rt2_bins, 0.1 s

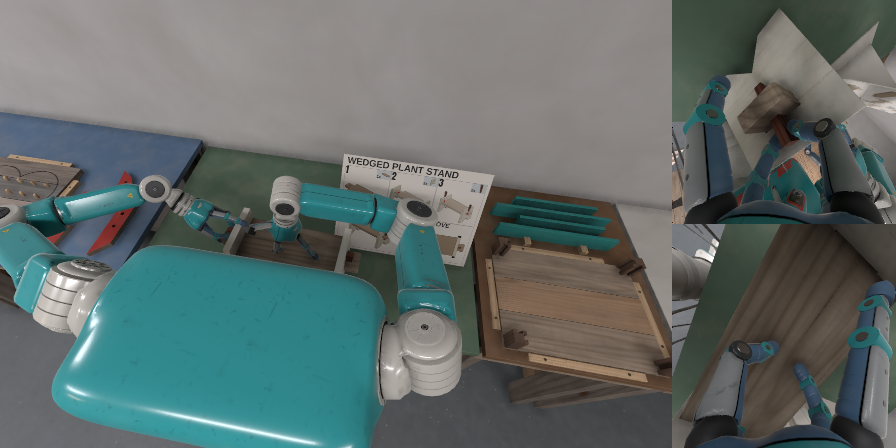R 329 46 140, 1 14 -99, 97 -25 -2, 28, tips 0 -17 123, 95 0 110, 0 25 126, -96 0 109. L 335 200 144, -4 -76 -65, 100 -4 -1, 5, tips 0 13 122, 76 0 121, 0 -5 122, -76 0 121. Base. Camera -92 -152 878, 57 8 -82, 17 -99 2

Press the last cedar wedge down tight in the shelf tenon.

0 128 128 128 128 128 128 203 128 128 128 128 128 128 128 127 128 128 128 128 128 128 130 128 128 128 255 128 128 128 128 128 128 128 128 128 128 128 128 128 128 128
